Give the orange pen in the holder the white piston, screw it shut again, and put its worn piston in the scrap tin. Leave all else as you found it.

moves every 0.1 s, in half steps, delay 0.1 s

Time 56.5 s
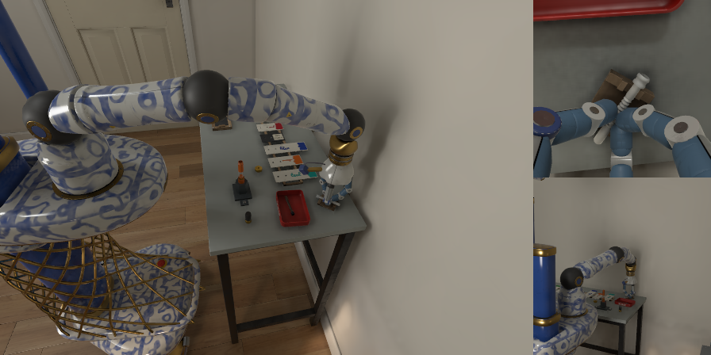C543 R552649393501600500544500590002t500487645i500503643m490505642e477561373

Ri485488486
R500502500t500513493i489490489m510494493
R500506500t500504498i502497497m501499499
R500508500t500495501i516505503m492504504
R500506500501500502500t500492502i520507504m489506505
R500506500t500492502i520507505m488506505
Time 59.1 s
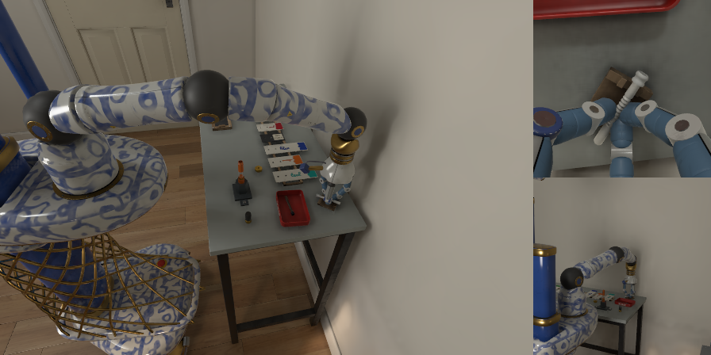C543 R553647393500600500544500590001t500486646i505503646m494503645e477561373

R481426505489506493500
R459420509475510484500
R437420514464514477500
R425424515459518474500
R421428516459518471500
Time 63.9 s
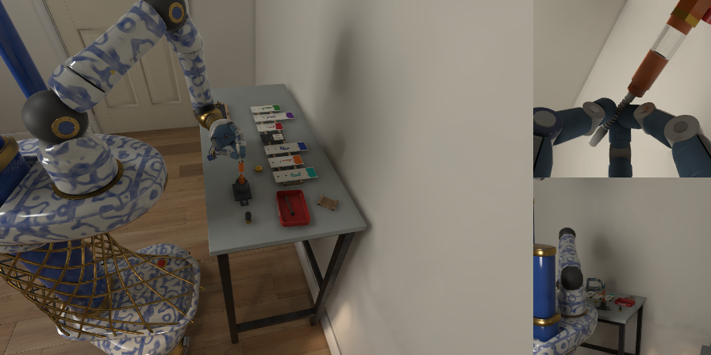C543 R488617402553500415585500553001t500486646i503503645m493502646e445538435

hold
R501502502
R501498502t500514493i484490488m518491488
R500498500t500505498i494496497m506497497
Rt500499500i500501500m499500500
Rt500499500i500501500m499500500
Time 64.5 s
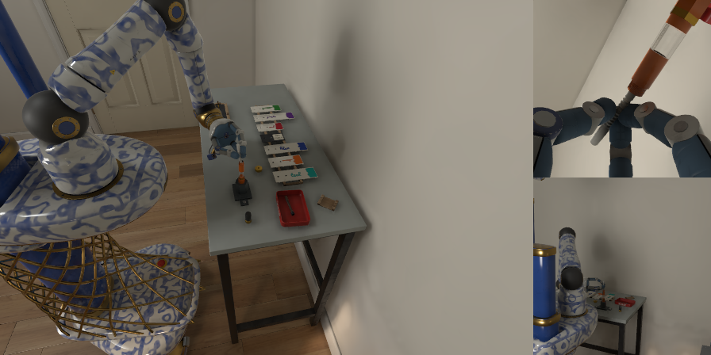C543 R488617402553501415585500553002t500486646i504503646m493503646e445538435

Rt500499499i501501499m499500499
Rt500498499i502501499m499500499
Rt500495500i506503500m494503500
Rt500491500i512506500m491506500
Rt500493501i512506501m492506501
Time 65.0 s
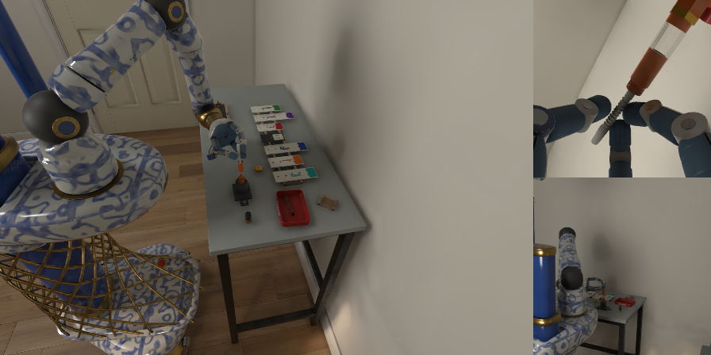C543 R488617402553501415585500553013t500480646i508506646m488505646e445538435

Rt500498501
R500498500501500502500i505502501m497503501
R496496508511500507500t500502500m498502500
R491494515521500511500t500504500i498498500m503499500
R488488520532500518500t500506500i496497500m505497500
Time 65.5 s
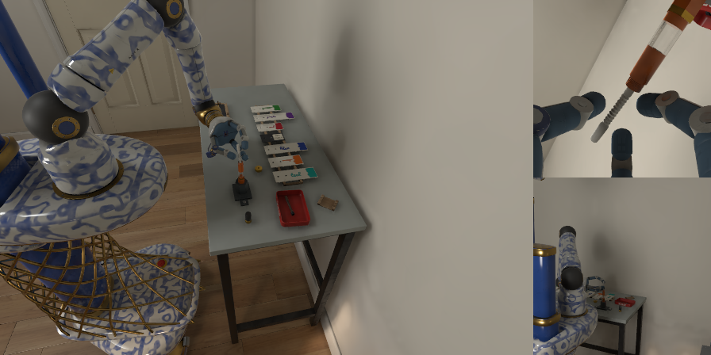C543 R487616403553507415585500553029t500477647i519511647m481511647e445536434

R488482520543500525500t500506500i496497500
R490470513549500530500t500506500i496497500m505497500
R494462502553500532500t500506500i495498500m505497500
R498458494554500534500t500506500i495498500m505497500
R499458493554502534500t500506500i495498500m505497500
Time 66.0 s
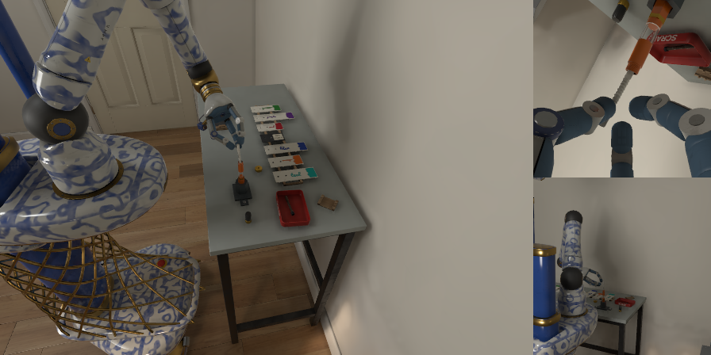C543 R484611407545553428585500553012t500486647i513507647m488507647e435513414

R504462489554502534500t500506500i495497500m505497500
R508468484554500534500t500506500i495497500m505497500
R513476477554500534500t500505499i495497499m505497499
R517482474554500534500t500504498i496498498m505497498
R521486471552498531500t500506497i494496497m507496496
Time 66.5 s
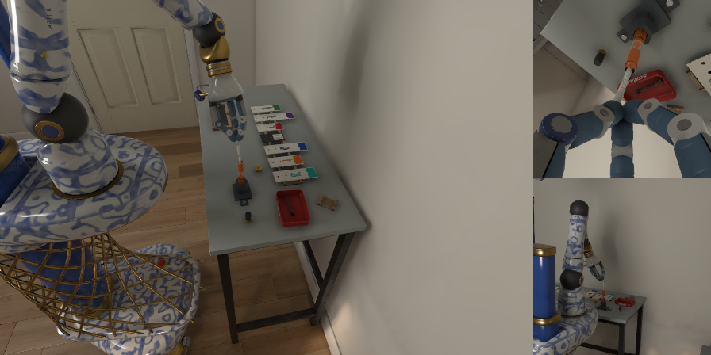C543 R485604404521591465585501552000t500493648i507505647m493504648e418498390

R519488472547498527500
R514492479537500522500
R510494487528500516500
R505498493516498510500
R500500497
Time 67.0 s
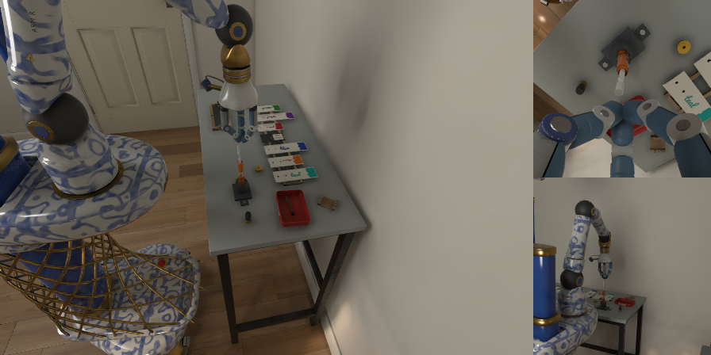C543 R489601400501600499585500552000t500493647i507504647m494504648e419498382

hold
Rt500505498
Ri495497497
R497504500m506497497
R494510502
R490516503t500504497
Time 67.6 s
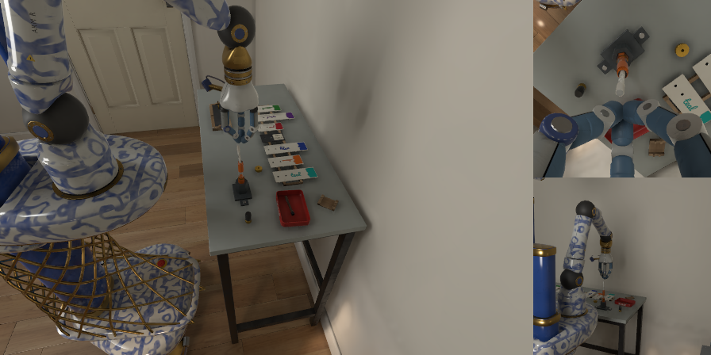C543 R489602399500600500585500553000t500493648i507504647m494504648e420498381

R490520503
R494518502
R497516502
R498518501
R500522500t500506497i492495495m509495494
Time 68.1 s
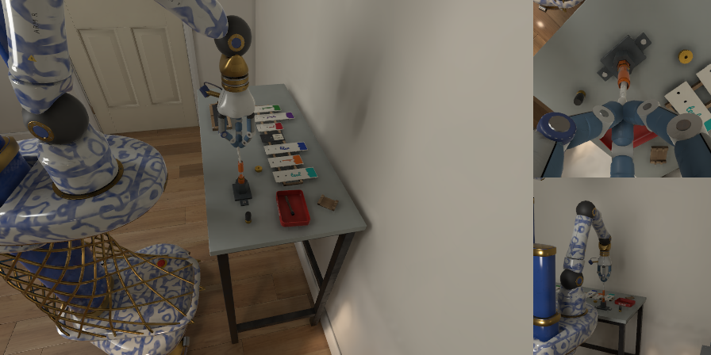C543 R487606400500600500585500553000t500493646i507504647m494504648e421499382

R502528499t500507497
R503530500
R503532500
R503532500
R503532500
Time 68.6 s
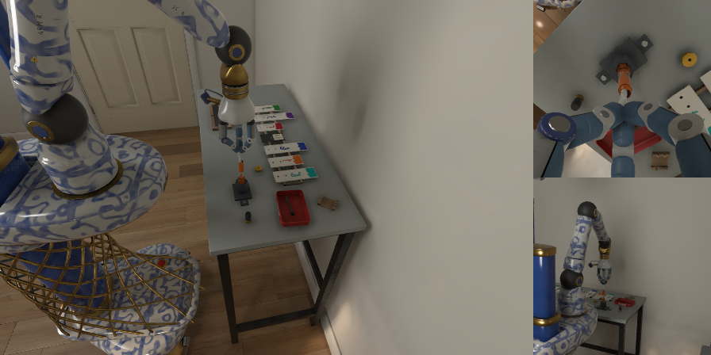C543 R487611400500600500585500553000t500494646i506505647m494505647e424500382

R501532502
R500528500
R502524499
R500524500
R500526500
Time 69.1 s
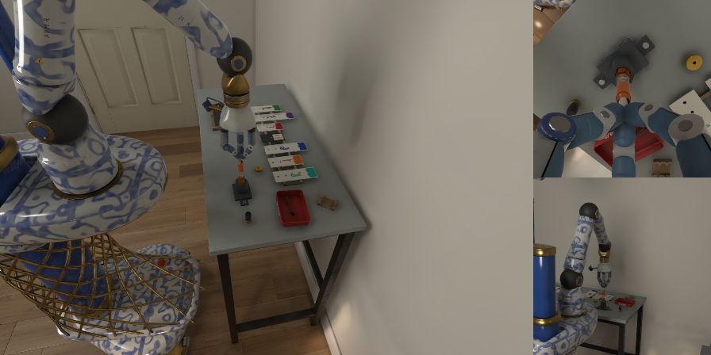C543 R487615400500600500585500553000t500495646i506506646m495505647e427501382

R500526500
R500526500
hold
hold
R500506500t500502500i495493497m506493496
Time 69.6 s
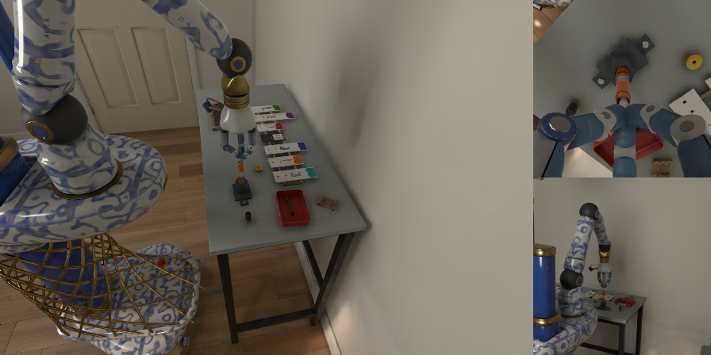C543 R487616400501600500585499553000t500496645i505507646m494506647e427501382

R499488498498498501500t500492502i504498500m497499499
R501474489500476500500t500483501i513504500m487505499
R504466476500450500500t500481500i516507500m484508500
R509480460500424500500t500486500
R513496452500404500500
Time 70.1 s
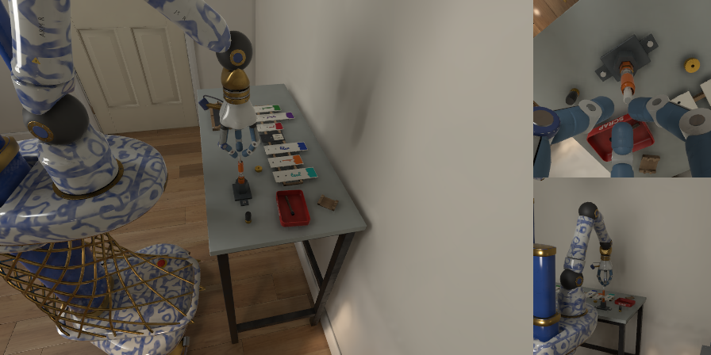C543 R488611398500600500574500568020t500480646i515509646m485509646e424500380

R513502449500394500500
R511504449497392500500i501501500
R511504449497394500500e508506465
R512506447500394500500
R512510447500392500500
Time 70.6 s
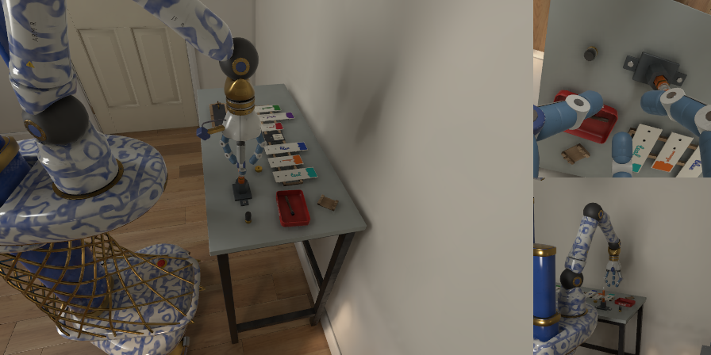C543 R491611384500600500488500599036t500474646i522513646m478513647e426501373

R510522454499394498500
R507552467497404500500
R506580478497416500500
R503586490500436500500
R500576497500454500500
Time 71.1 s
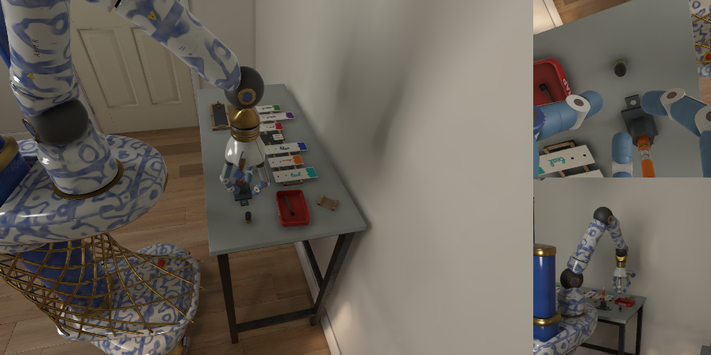C543 R493619374500600500418500557036t500474646i522513646m478513647e433506362

R498558501499468498500
R501540502499478498500
R500520500
hold
hold
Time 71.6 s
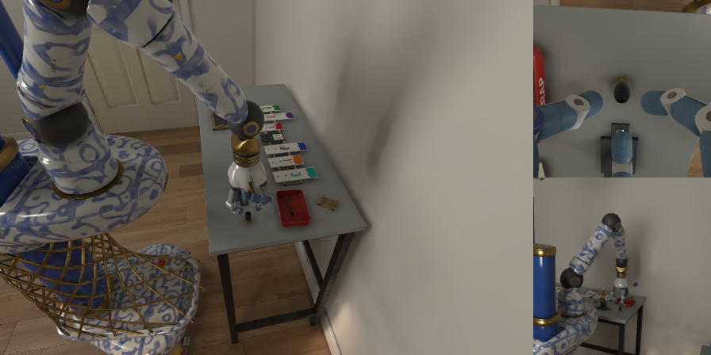C543 R494636374500600500403500525036t500474646i522513646m478513647e441512358

hold
R500518500t500502500i498499500m502499500
R500536500t500502499i497498499m504498499
R500546500t500506498i493496497m508495497
R499544498t500501500i499500500m501499500
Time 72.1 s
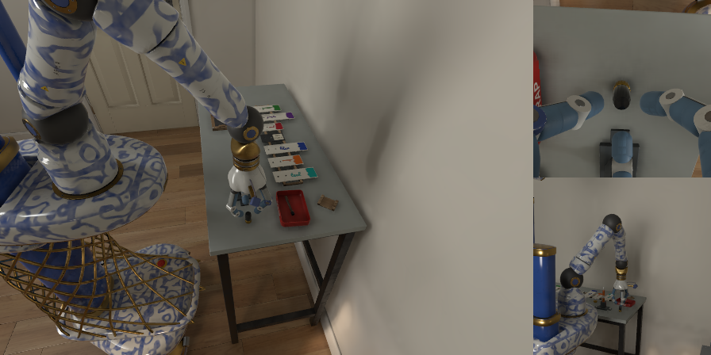C543 R494640374500600500403500525033t500475646i521512646m479512647e444514358

R499538498t500503500i497498499m503498499
R500528500t500499502i502501502m497502502
R501514502t500501500i498499500m502499500
Rt500499500i502501501m498502501
Rt500499500
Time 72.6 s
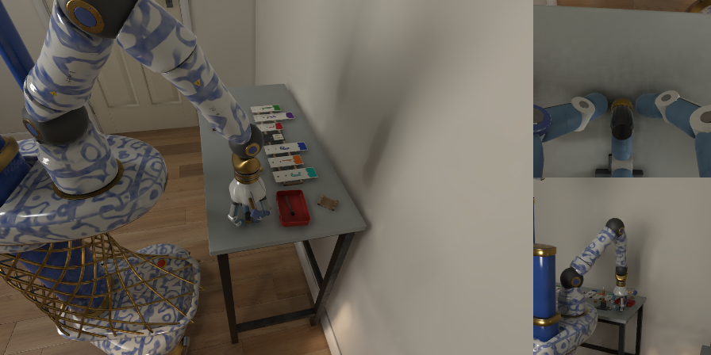C543 R494648374500600500403500525027t500478646i518511646m482510646e449519358

Rt500502501i499500501m501499501
Rt500508500i495497500m504498500
Rt500505500i496498500m504497500
Rt500505500i496497500m505497500
Rt500504500i496498500m504497500
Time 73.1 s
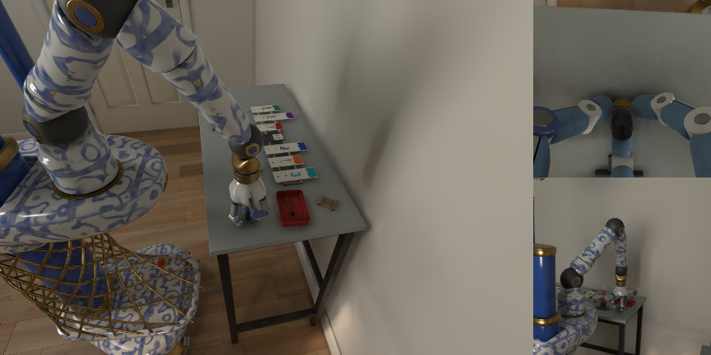C543 R494648374500600500403500525019t500483646i515509646m485509647e449519358

Rt500501500i499500500m501499500
Rt500504498i495497497m505497497
Rt500507496i491494495m510494494
Rt500510495i488493493m512493493
Rt500509496i489494494
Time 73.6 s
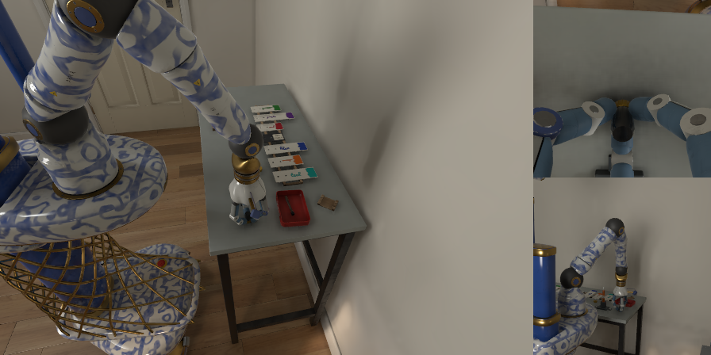C543 R494648374500600500403500525012t500486646i513507646m488507646e449519358

R500498500
R500484500
R500464500
R497444500
R498428501
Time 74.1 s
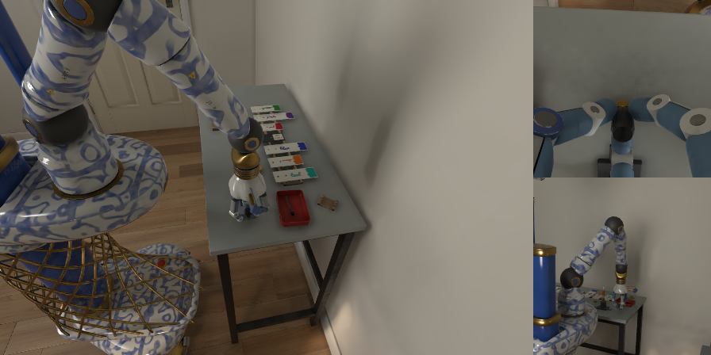C543 R494643374500600500403500525012t500487646i512507646m488507646e447517358

R497414510
R495404519501498502500
R493404533
R490410546500496500500
R487420561500496500500
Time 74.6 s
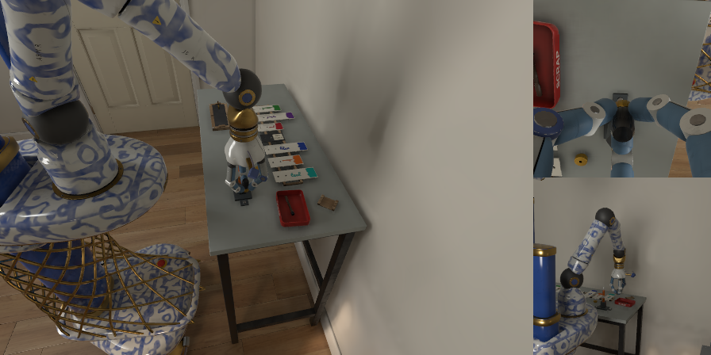C543 R492619379500600500403500524012t500487646i512507646m488507646e432506361

R484432571501496502500
R485460572501494502500
R486488570
R488502555501496502500
R491504540
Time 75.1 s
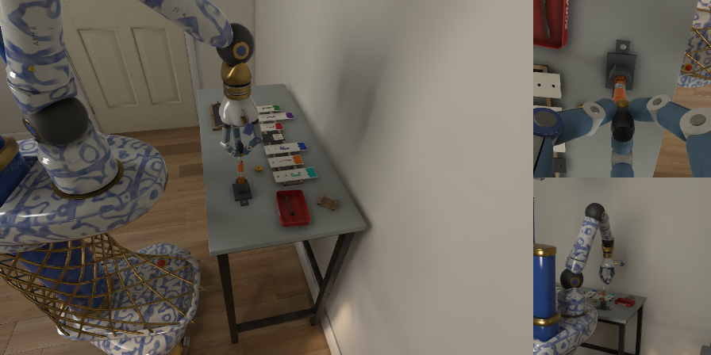C543 R488608396500600499402500520012t500487646i512507646m488507646e424501370

R495504519
R499502506
hold
hold
R500500500
R500504500
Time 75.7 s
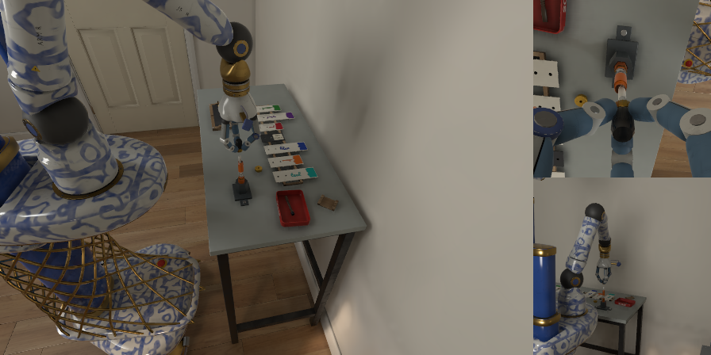C543 R487608400500600500402500519012t500487646i512507646m488507646e425501372

R500508500
R500510500
R500512500
R501512502
R501510502
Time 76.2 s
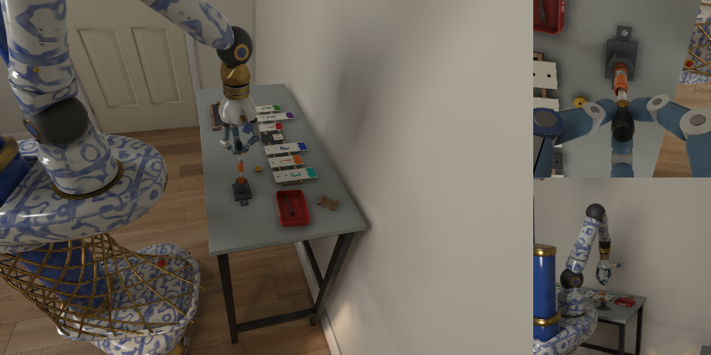C543 R487611400500600500402500519012t500487646i512507646m488507646e427501371

R500510500
R500512500
R500512500
R500510500500512500500
R500506500502532499500
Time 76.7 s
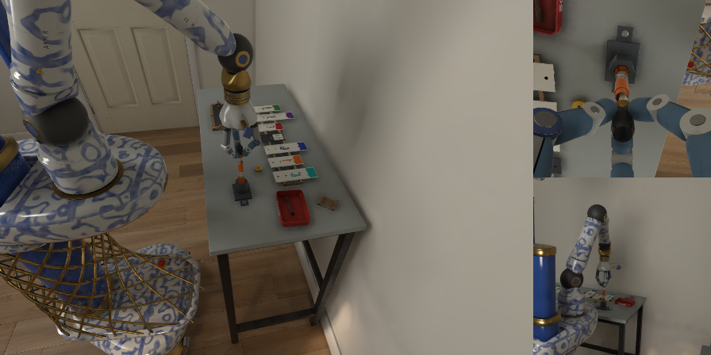C543 R487614401500600500402500519012t500487646i512507646m488507646e429502371

R500504500502552499500
R500502500500570500500
R500502500500584500500
R500502500500590500500
R500502500500590500500
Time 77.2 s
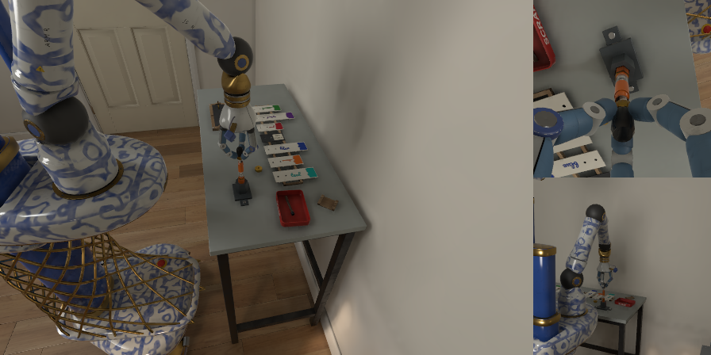C543 R487615401500600500425500566012t500487646i512507646m488507646e429502374

R500502500500586500500
R500502500500544500500
R500502500500480500500
R500504500500444500500
R500506500500444500500
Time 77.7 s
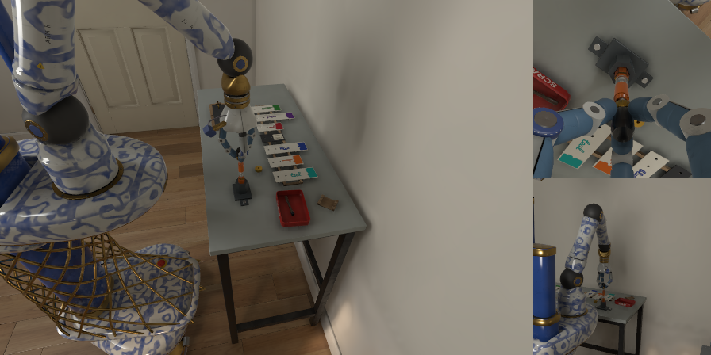C543 R487616401500600500462500592012t500487646i512507646m488507646e429502376

R500508500500452500500
R503508500500454500500i490493495m510494495
R503506500500448500500
R502504499500440500500
R500504500500432500500
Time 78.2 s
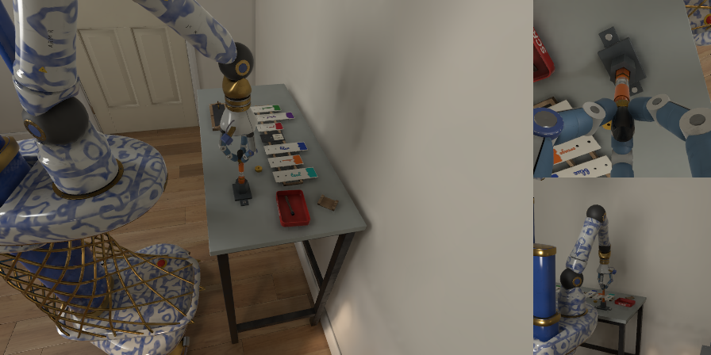C543 R488618401500600500422500563012t500487646i513507646m488507646e431503373

R500504500499424498500
R500502500500418500500
R499504498500416500500
R500504497500416500500
R500500500500504500500
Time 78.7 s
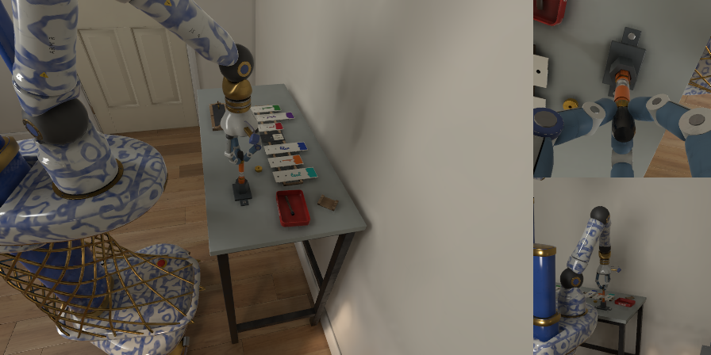C543 R488619401500600500400500497012t500487646i513507646m488507646e433505368

hold
hold
Ri489494494
hold
hold
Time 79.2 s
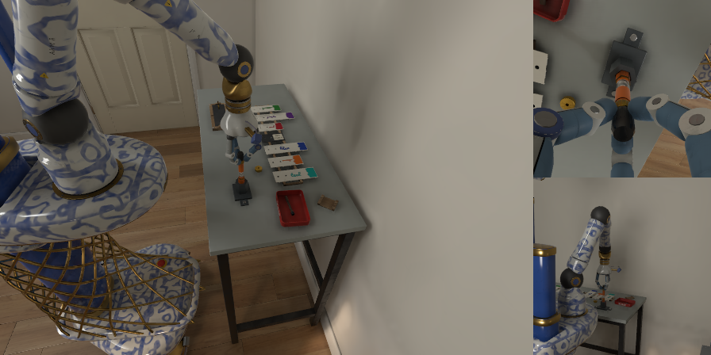C543 R488619401500600500400500498012t500487646i513507646m488507646e433505369

R500500500500474500500
R500500500500448500500
R500502500500438500500
R500502500500448500500t500508496i490494494m509495495e509510475
R500502500500508500500
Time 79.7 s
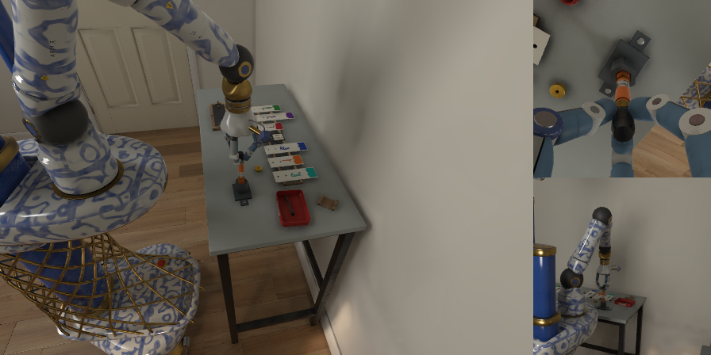C543 R488619401500600500405500468012t500487646i513507646m488507646e434505366

R500504500500574500500
R498504501500606500500
R500502500500610500500
R500502500500610500500i490496495m508494496
R500502500500610500500
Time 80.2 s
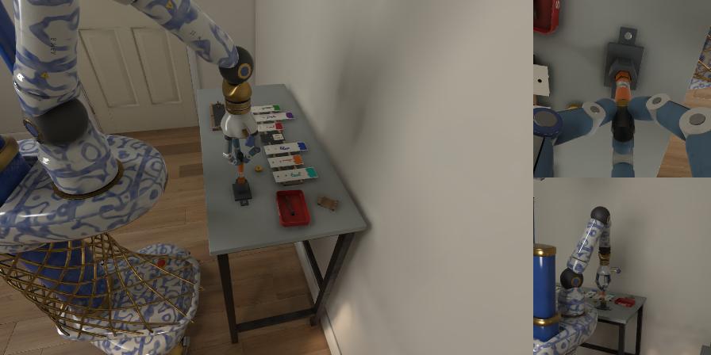C543 R488620401500600500403500525011t500487646i513506646m489508646e433505370

R500502500502610499500i489496495
R500502500502610499500
R501502502501612502500
R501502502501610502500
R501502502500610500500
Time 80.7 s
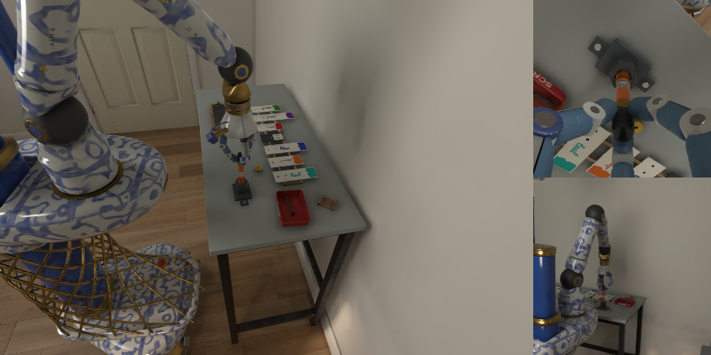C543 R488620401501600500462500592012t500487646i513507646m489507646e431503376

R501502502500610500500
R501502502501610502500
R501502502501610502500
R501502502500610500500
R501502502500610500500
